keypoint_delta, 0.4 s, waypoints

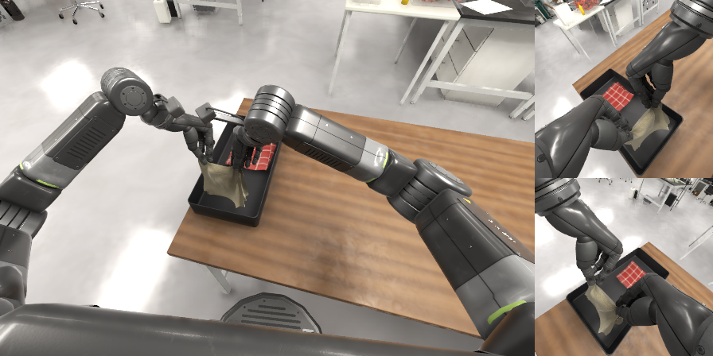R -75 448 361, -26 94 -22, -15 19 97, 0, tips 17 42 125, 22 55 127, 2 48 124, -12 48 119, -28 49 109. L -154 449 381, 13 94 -32, -57 -19 -80, 0, tips 16 -37 125, 21 -51 126, 7 -50 126, -12 -47 122, -28 -49 109. Base. Head 6 54. Camera 649, 0 82 58, 100 0 0

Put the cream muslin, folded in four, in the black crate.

R502552516503497489501499488t504541475i496471487m503491495r500500500l500500500 L506552515493497492494498491t506456475i497526487m497512493r500500500l500500500 B500500500
